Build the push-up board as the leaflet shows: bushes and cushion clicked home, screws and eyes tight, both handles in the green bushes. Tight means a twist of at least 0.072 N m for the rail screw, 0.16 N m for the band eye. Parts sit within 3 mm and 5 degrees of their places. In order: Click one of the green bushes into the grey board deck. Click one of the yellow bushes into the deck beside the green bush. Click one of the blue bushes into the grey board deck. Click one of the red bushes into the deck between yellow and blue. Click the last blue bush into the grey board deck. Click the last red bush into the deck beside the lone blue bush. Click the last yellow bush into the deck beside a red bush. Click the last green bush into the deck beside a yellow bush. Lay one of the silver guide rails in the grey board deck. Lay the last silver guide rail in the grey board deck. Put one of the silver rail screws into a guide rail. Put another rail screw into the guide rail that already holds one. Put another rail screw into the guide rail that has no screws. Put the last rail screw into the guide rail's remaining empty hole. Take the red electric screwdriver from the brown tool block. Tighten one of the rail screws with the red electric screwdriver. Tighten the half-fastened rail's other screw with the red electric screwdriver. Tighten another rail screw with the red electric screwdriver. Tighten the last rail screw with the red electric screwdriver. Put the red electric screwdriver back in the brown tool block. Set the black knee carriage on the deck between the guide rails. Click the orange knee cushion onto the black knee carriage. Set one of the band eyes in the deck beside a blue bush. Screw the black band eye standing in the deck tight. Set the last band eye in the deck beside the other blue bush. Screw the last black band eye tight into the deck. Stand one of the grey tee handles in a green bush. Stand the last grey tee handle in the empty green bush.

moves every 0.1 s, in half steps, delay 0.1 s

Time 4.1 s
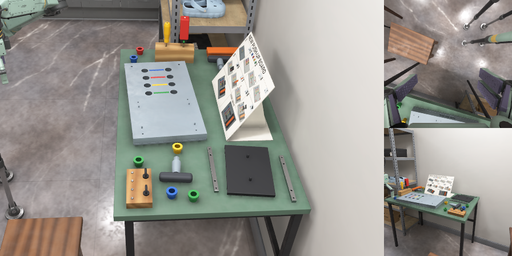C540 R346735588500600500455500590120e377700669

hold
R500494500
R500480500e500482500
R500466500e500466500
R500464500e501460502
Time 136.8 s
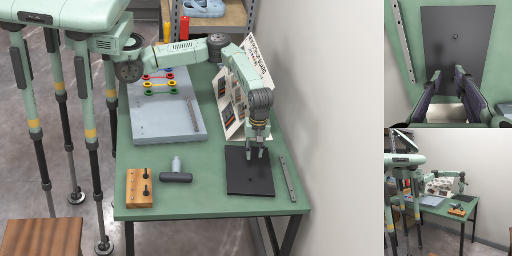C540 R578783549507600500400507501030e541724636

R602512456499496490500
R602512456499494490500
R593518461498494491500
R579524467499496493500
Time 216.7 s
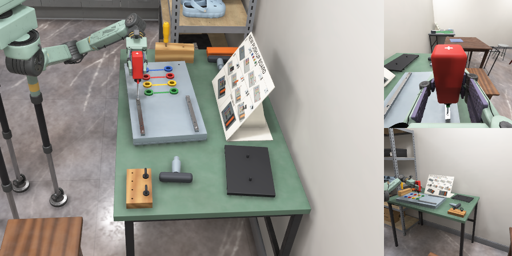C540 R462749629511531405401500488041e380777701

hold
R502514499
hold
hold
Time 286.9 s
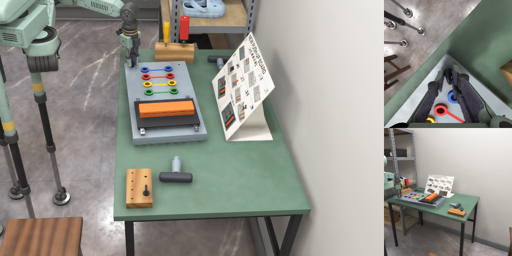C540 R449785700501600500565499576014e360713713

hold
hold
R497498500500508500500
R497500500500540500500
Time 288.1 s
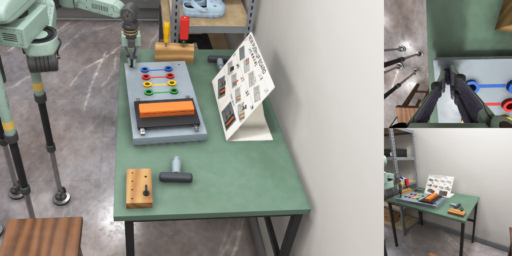C540 R449786700500600499599500514007e360718715

R500498500500506500523
hold
R500496500
R500492500
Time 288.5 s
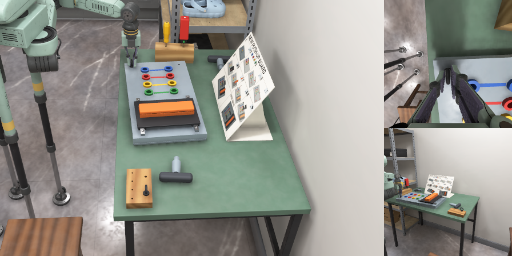C540 R449785700500600499599500512016e360718715

R500468500
R499442496502502499500e498480494
R500440466500514500500
R501456433500530500500
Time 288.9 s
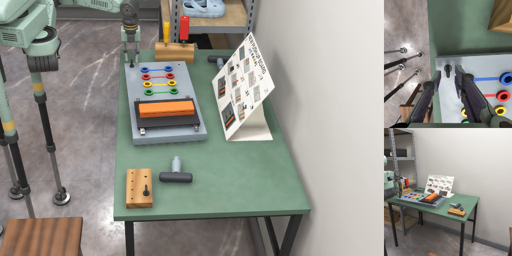C540 R449777699501600500599499510031e359715714

R505480407500544500500
R505492388500552500500
R506500383498554501500
R506502383498554501500
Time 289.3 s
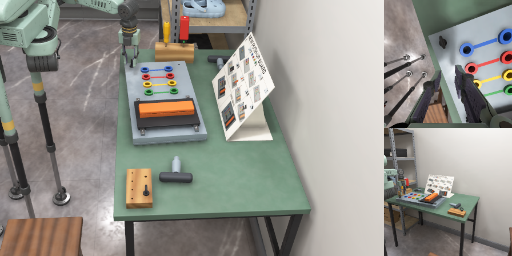C540 R450773680501600500598499479031e364713714

R506502383500554500500
R506502383500554500500
R504502381498556501500e590504492
R505502385498554501500
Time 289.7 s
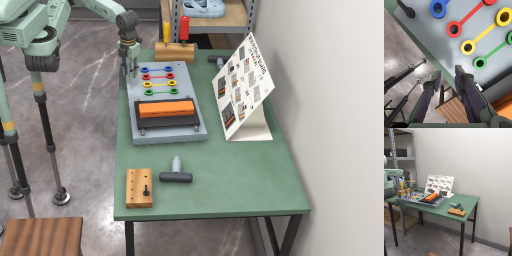C540 R451773656500600501583500444031e379711713

R507502381497554500500
R507500384499552498500
R508500383498554501500
R510500384498554501500
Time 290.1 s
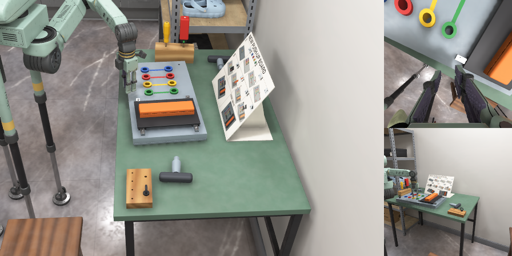C540 R452774631500600501555500416031e400710708

R512502387497554500500
R514502386499554498500e608506430
R517502384499554498500
R518502385500554500500
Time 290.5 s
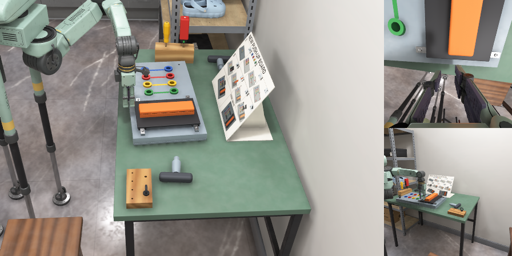C540 R454774608500600501519501402031e423710695

R520500384499556498500
R522500384499554498500
R527500386497554500500
R528500387498554501500
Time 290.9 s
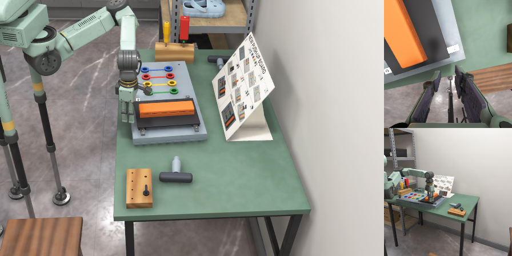C540 R459774584500600501480501402031e442711675

R529502386499554498500
R531502388499554498500
R532502389499554498500
R534500388499554498500
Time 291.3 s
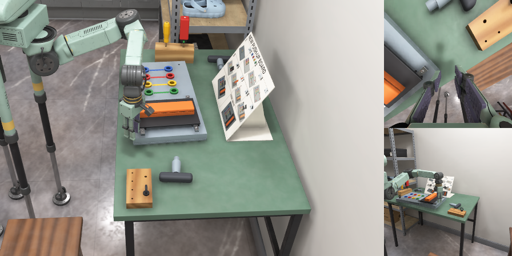C540 R464774561499600501444500417031e454714653

R534500388499554498500
R534500388497554500500
R534502388499554498500
R535502389499554498500
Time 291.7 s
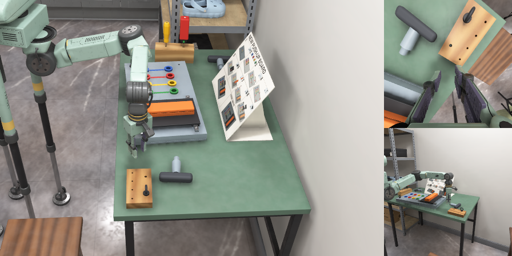C540 R471774537499600501417500445031e458717629

R533502391497556497500
R533504393497556497500
R529510407499546498500
R523518425499534498500
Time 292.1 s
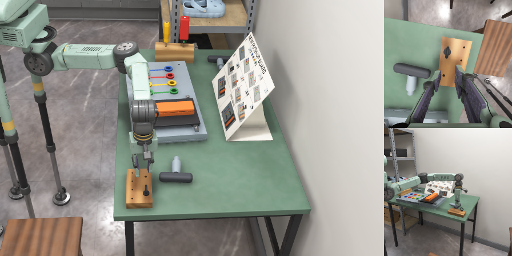C540 R477775515499600501402500481031e456721604

R516516457499518498500
R510510484497506497500
hold
hold
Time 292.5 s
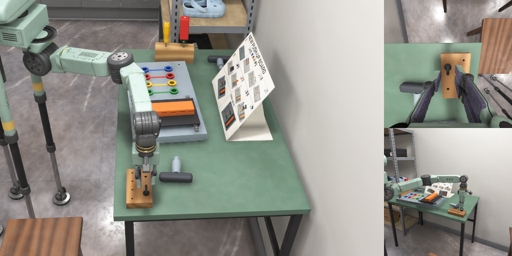C540 R479778507500600501400500492031e452724592

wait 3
R501500502
R501500502
hold
hold
R500520500
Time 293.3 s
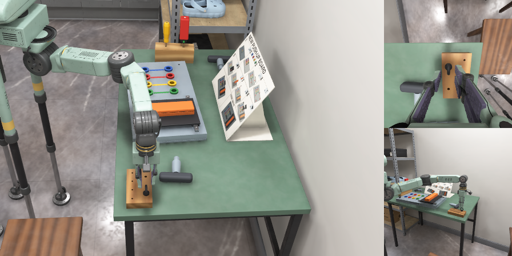C540 R479778507500600500400500492031e453724593

R500542500501498502500
R500554500
R500550500
R500532500
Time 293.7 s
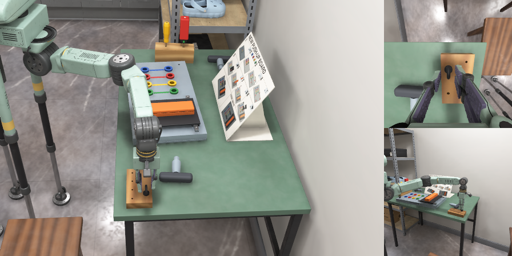C540 R479784507500600501400500491031e453728593

hold
hold
hold
hold
R500500500500500500470
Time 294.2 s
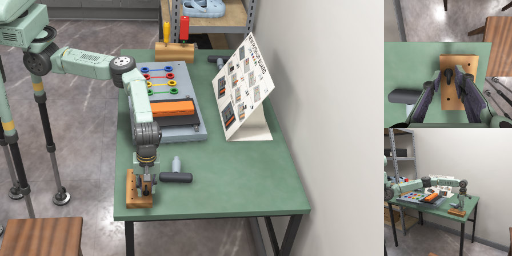C540 R479788507500600501400500491031e454730593

hold
hold
hold
hold
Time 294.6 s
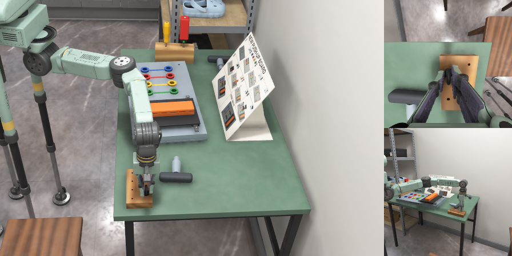C540 R479788507500600501400500491011e454730593

hold
hold
hold
R500496500
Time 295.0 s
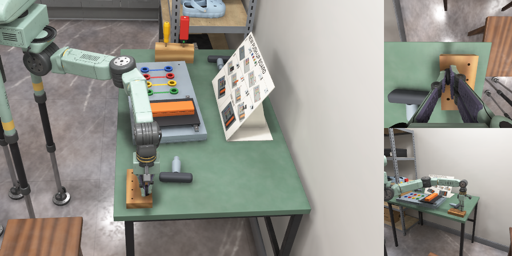C540 R479788507500600501400500491007e454730593

R500476500
R501450502
R501426504
R502418512
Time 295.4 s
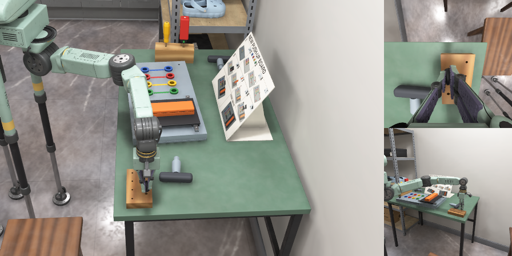C540 R480782507500600501400500491007e453727593

R504420533
R508428559
R511452588500498500500
R513478605
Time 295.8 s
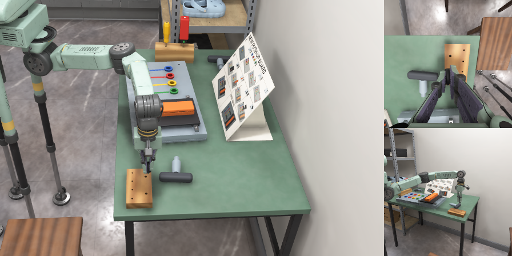C540 R481766516500600500400500491007e454719599

R513494615e523500614
R513498615
R513500615501498502500
R515502613
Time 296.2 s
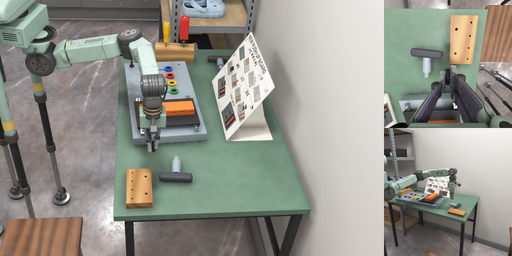C540 R483764539501600500400501490007e458717622

R514500616
R513500615
R514500616501498502500
R514500616
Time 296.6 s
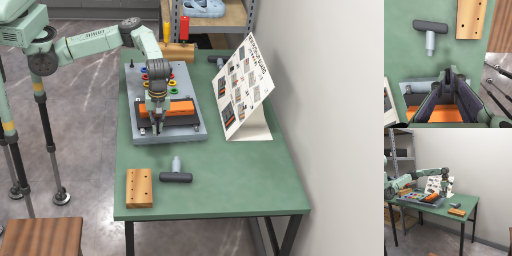C540 R486764562501600500401501490007e457717644

R513500612
R513500612501498502500
R516500615
R515500613
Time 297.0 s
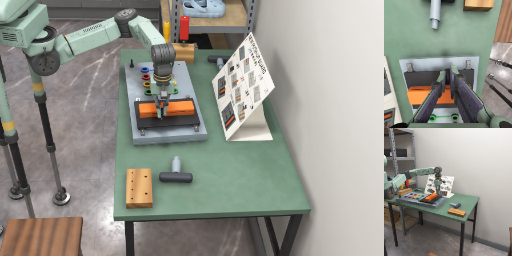C540 R489764586500600500401500488007e451718664

R515500613
R514500616501498502500
R514500616
R513500615e445488562
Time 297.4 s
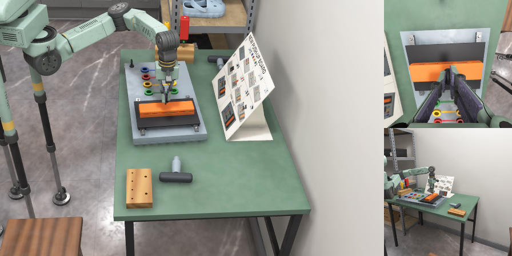C540 R492764609500600500401500487007e442719680

R515500613e443480556
R515498613502498499500
R515498613
R515498613
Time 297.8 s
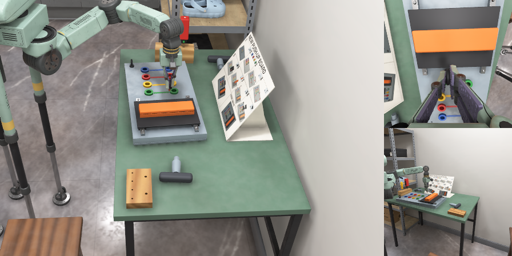C540 R495764633500600500401500486007e431718692

R512498613
R512500613501498502500
R513500612
R516500615
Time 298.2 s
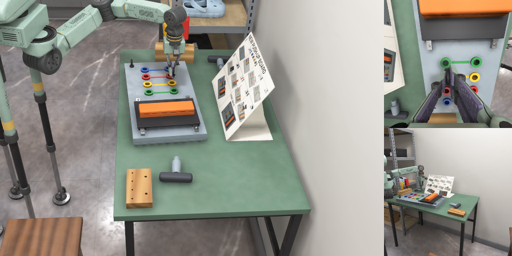C540 R498764656499600500401499486007e422720700

R515500613502498499500
R515500613
R513500612
R513500612
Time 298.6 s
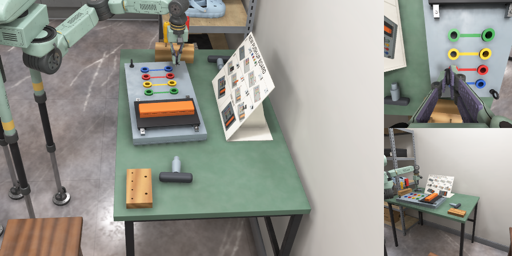C540 R501764680499600500401500485007e417721704

R513504612502498499500
R514512609
R511534590
R510554568
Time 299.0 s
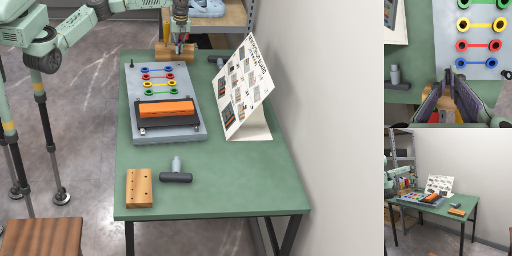C540 R503765702500600500401500484007e415722705

R507570539
R503572519
R501550504
R501520502
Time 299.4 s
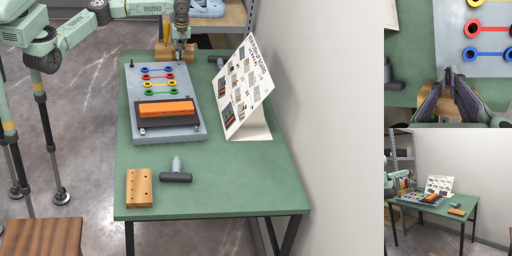C540 R504779710500600501401500484007e415729706

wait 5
R499500498
hold
hold
hold
R500506500
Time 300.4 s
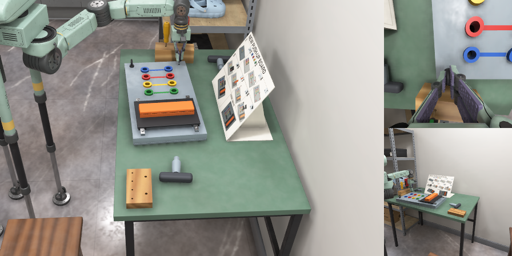C540 R504780710500600501401500484007e415730707

R500510500
R500512500
R500510500
R500508500
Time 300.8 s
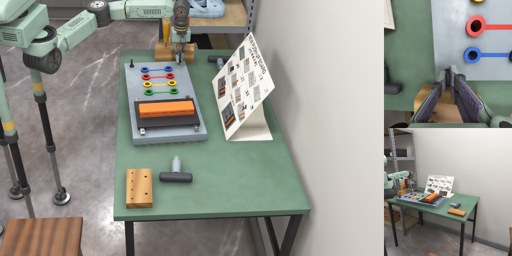C540 R504782710500600501401500484007e414731707

hold
hold
hold
R500506500
R500512500
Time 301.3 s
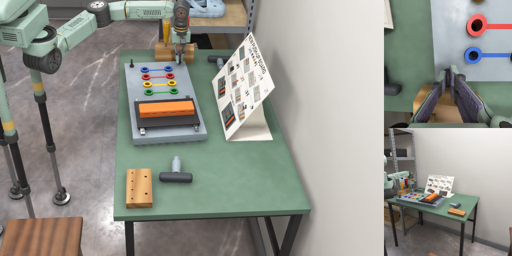C540 R504783710500600501401500484007e414731707

hold
hold
hold
R500500500498538501500
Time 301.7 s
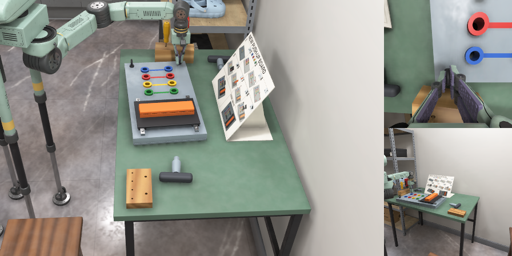C540 R504784710500600501401500484007e414732707

R500500500498576501500
R499500498500594500500
R499500498498598501500
R499500498500598503500
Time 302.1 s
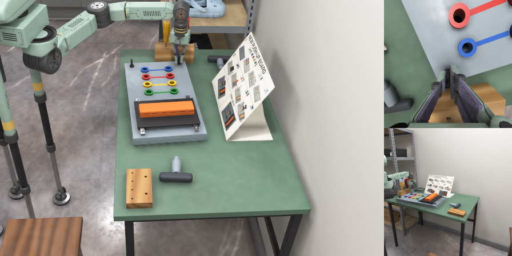C540 R504784710500600501403500526007e414732707

R499500498500592503500
R499500498500560503500
hold
hold
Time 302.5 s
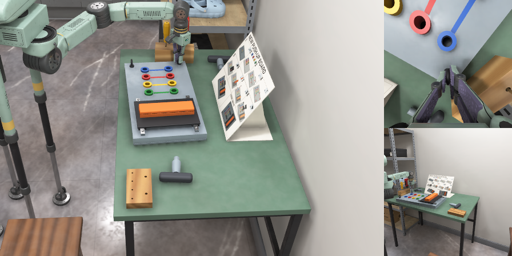C540 R504784710500600501434500575007e414732707

hold
R499500498500500500529
hold
R500500500
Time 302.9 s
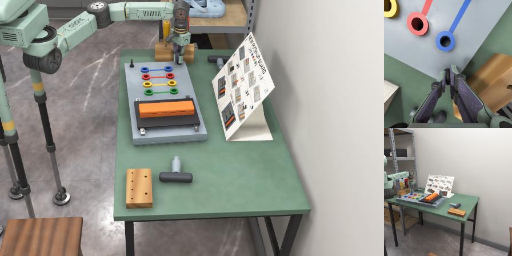C540 R504784710500600501436500577009e414732707

hold
hold
hold
hold
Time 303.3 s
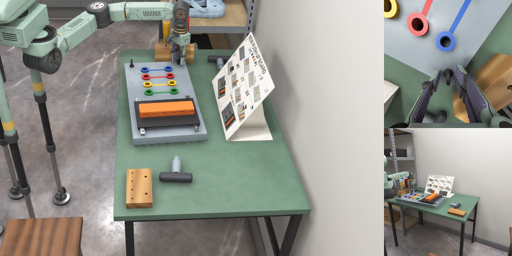C540 R504784710500600501436500577037e414732707

hold
R486498499500494500500
R461494497500484500500
R447492505500476500500
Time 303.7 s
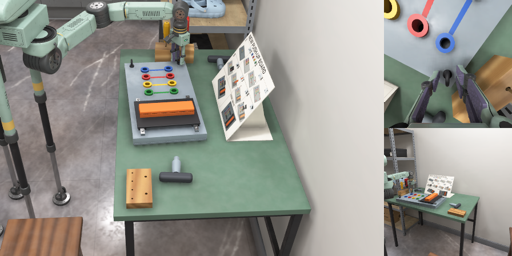C540 R502784709500600501434499575036e413732708

R454494520500472500500
R477498535498472501500
R499500545500470503500
R523502536501470502500
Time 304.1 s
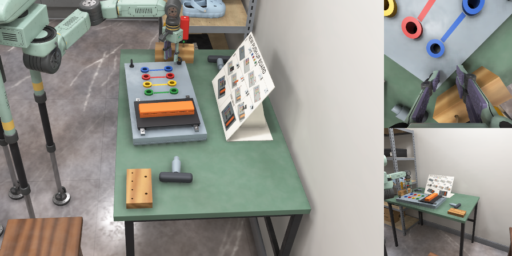C540 R495783713500600500421500561037e405732712

R538502523502470499500
R540502495502472499500
R532500470502472499500
R518500450502470499500e518506493
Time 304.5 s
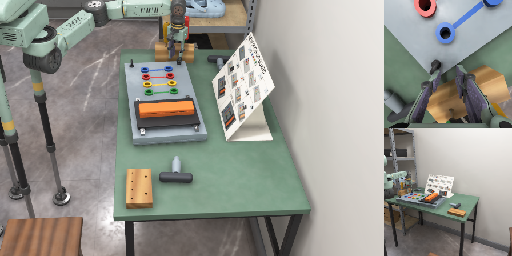C540 R501783716500600501410499544035e411731709

R495502444500472500500
R475502448499472498500
R459500467497472500500
R458500496498472501500
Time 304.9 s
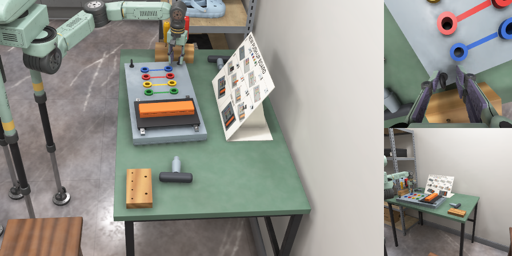C540 R500784707501600502403500524037e411732709

R464500523498472501500
R483500538500472500500
R503500544500470500500
R524502535500470500500
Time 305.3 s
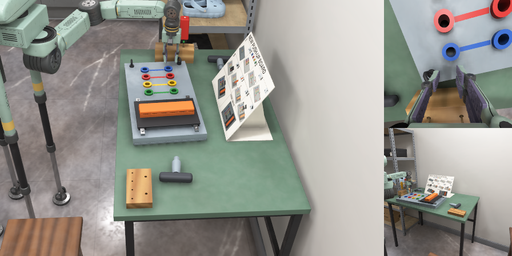C540 R494783711500600501400500505036e404732712

R539502512500472500500
R541502486500472500500
R537502463500472500500
R520502449502472499500
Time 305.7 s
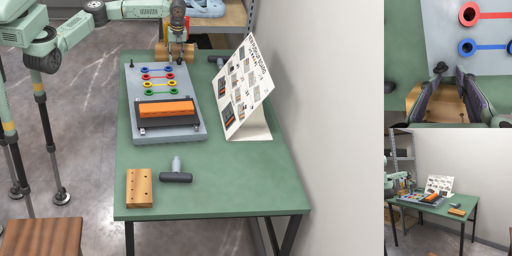C540 R501784712499600501401499484035e411732709

R501500439502472499500
R481500450499474498500
R465500480499474498500
R459502504500472500500
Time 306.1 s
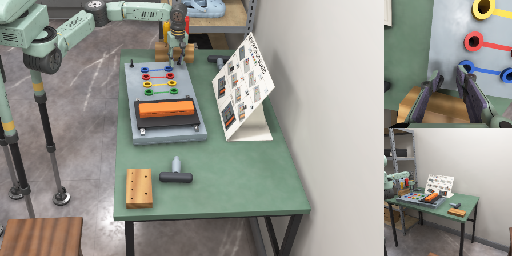C540 R500784703500600501406500465037e411731709

R465500527498470501500
R484500540498470501500
R506500545498472501500
R529500528500472500500
